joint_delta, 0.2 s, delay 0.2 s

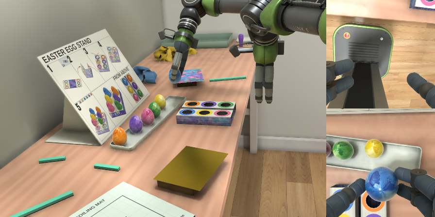R joints 11 -1 95 43 -90 68, 511 -213 128, 31 3 -95, 11 -99 1, 34, tips 0 -26 145, 12 26 146, -12 26 146. L joints -50 -29 120 34 -55 130, 209 -27 142, 1 -14 -99, 2 -99 14, 65, tips 0 41 141, 12 -40 142, -12 -41 142. Torso joints 771. Base. Camera 141 859 462, 34 -86 -37, -94 -33 -9

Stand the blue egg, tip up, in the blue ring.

R367405571490607582485t500507498i500493498m500493498 L501500500500500499499t500500500i500500500m500500499 B500500500
